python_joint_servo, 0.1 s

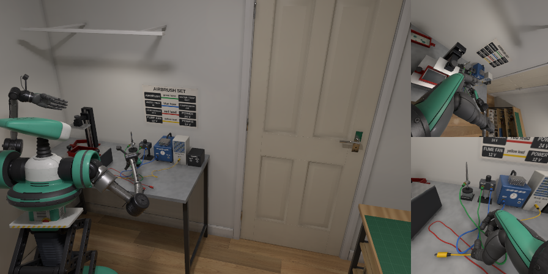R joints -7 47 23 134 50 -66 53, 475 -297 78, 23 47 -85, 92 -38 4, 14, tips 17 27 106, 17 67 108, 6 44 74, -10 40 66, -21 39 60. L joints 95 22 -12 107 90 -98 116, 403 31 549, -25 -96 -15, -89 16 43, 96, tips 15 12 123, 21 -106 124, 4 -106 125, -13 -107 122, -28 -104 102. Torso joints 172. Base. Camera -1251 -783 1097, 91 -1 -42, -1 -100 0
right.servo_j([-0.128, 0.824, 0.395, 2.333, 0.864, -1.146, 0.929])
right.gripper.move(0.014)
right.move_thumb(0.017, 0.027, 0.106)
right.move_index(0.017, 0.067, 0.108)
right.move_middle(0.006, 0.044, 0.074)
right.move_ring(-0.010, 0.040, 0.066)
right.move_little(-0.021, 0.039, 0.060)
left.servo_j([1.650, 0.382, -0.206, 1.871, 1.571, -1.707, 2.021])
left.gripper.move(0.096)
left.move_thumb(0.015, 0.012, 0.123)
left.move_index(0.021, -0.106, 0.124)
left.move_middle(0.004, -0.106, 0.125)
left.move_ring(-0.013, -0.107, 0.122)
left.move_little(-0.028, -0.104, 0.102)
torso.move(0.172)
base.move(0.000, 0.000, 0.000)

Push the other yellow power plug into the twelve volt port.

right.servo_j([-0.146, 0.836, 0.356, 2.352, 0.956, -1.083, 0.811])
right.move_index(0.018, 0.068, 0.107)
left.servo_j([1.651, 0.382, -0.207, 1.870, 1.571, -1.707, 2.021])
